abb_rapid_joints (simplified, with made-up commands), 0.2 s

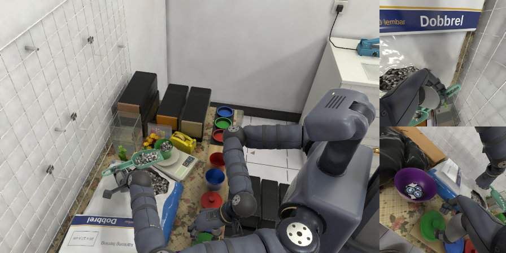R joints 77 -15 -92 108 41 -99 93, 317 206 70, 0 0 -100, 91 41 0, 44, tips 15 18 124, 23 76 125, 6 77 125, -10 40 66, -22 39 60. L joints 92 46 -101 92 -115 38 34, 714 178 140, 89 -44 -10, 7 -7 99, 0, tips 14 -38 124, 19 -52 125, 4 -51 126, -13 -49 121, -28 -48 109. Torso joints 511. Base. Camera 125 691 1044, 36 -65 -67, -86 -50 3
T_ROB_R: MoveAbsJ [77.0,-14.5,-91.8,108.2,41.2,-99.0,93.3], v10, fine, tool0;
T_ROB_R: g_MoveTo 43.7;
T_ROB_R: Set_thumb [15.1,17.7,124.1];
T_ROB_R: Set_index [23.5,76.2,125.2];
T_ROB_R: Set_middle [6.4,76.5,124.7];
T_ROB_R: Set_ring [-10.0,40.3,66.5];
T_ROB_R: Set_little [-21.7,39.3,60.1];
T_ROB_L: MoveAbsJ [92.1,45.8,-101.3,92.1,-115.3,37.8,33.8], v10, fine, tool0;
T_ROB_L: g_MoveTo 0.0;
T_ROB_L: Set_thumb [14.1,-37.9,124.1];
T_ROB_L: Set_index [18.7,-51.8,124.9];
T_ROB_L: Set_middle [3.7,-50.8,125.8];
T_ROB_L: Set_ring [-12.8,-48.9,120.9];
T_ROB_L: Set_little [-28.1,-48.3,108.9];
Set_torso [510.6];
Set_base [0.0,0.0,0.0];

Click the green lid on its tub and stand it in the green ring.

T_ROB_R: g_MoveTo 43.8;
T_ROB_R: Set_thumb [15.2,17.4,124.1];
T_ROB_R: Set_middle [6.4,76.6,124.8];
T_ROB_R: Set_little [-21.5,39.3,60.1];
T_ROB_L: MoveAbsJ [92.1,45.8,-101.3,92.0,-114.9,37.7,33.7], v10, fine, tool0;
T_ROB_L: Set_thumb [14.7,-67.8,109.3];
T_ROB_L: Set_index [19.7,-36.4,117.8];
T_ROB_L: Set_middle [4.1,-43.9,122.4];
T_ROB_L: Set_ring [-11.0,-42.0,117.7];
T_ROB_L: Set_little [-27.5,-46.8,108.2];
